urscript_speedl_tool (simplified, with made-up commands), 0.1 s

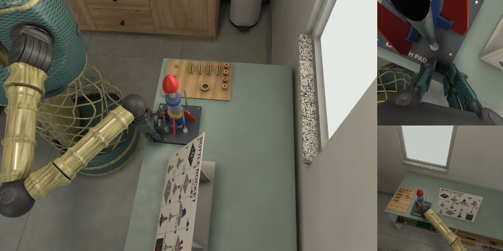R -216 1198 603, 15 99 0, 3 0 -100, 27. Base. Camera 1236, -5 88 47, 100 6 0

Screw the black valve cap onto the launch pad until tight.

speedl(in_tool([-0.003, 0.006, 0.002, 0.05, 0.00, -0.30]), a=5)
rq_move(232)
set_base([0.000, 0.000, 0.00])
